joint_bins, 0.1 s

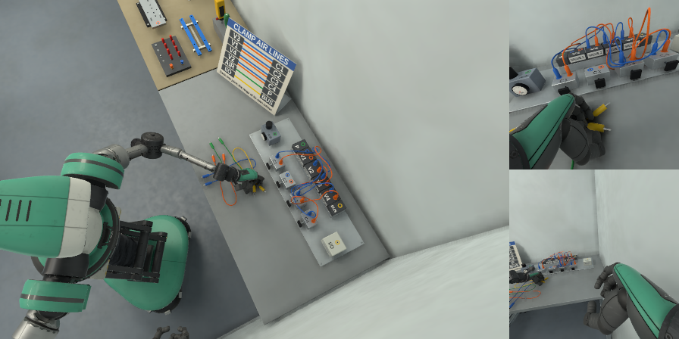R joints 77 109 -57 128 136 -40 13, 415 -258 321, 7 70 -71, 98 9 19, 13, tips 17 27 107, 17 67 108, 6 43 74, -10 41 66, -22 39 60. L joints 30 44 -26 95 23 -60 75, 611 307 -1, 27 -32 -91, -77 -64 0, 13, tips 17 -27 106, 18 -66 107, 6 -43 74, -10 -40 66, -21 -40 60. Torso joints 231. Base. Camera 646 -157 1425, -3 37 -93, 100 9 0

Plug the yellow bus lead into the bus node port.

128 128 128 128 128 128 128 35 128 128 128 128 128 128 128 128 128 128 128 128 128 128 128 128 128 128 128 128 128 128 35 128 128 128 128 128 128 128 128 128 128 128 128 128 128 128 128 128 128 128
